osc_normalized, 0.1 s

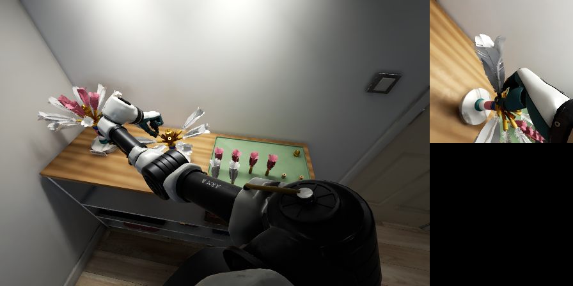R 641 -294 1013, -21 -15 -97, 58 -81 0, 0, tips 16 36 125, 16 58 125, 7 44 66, -10 42 60, -22 40 54. Base. Head -46 46. Camera 50 -61 1552, 48 -50 -72, -72 -70 0

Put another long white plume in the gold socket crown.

[-0.005, -0.003, -0.004, 0.000, 0.000, 0.000, 1.00, 0.000, 0.000, 0.000, 0.000, 0.000, 0.000, 0.000, 0.000, 0.000, 0.000, 0.000, 0.000, 0.000, 0.000, 0.000, 0.000, 0.000, 0.000, 0.000, 0.000]
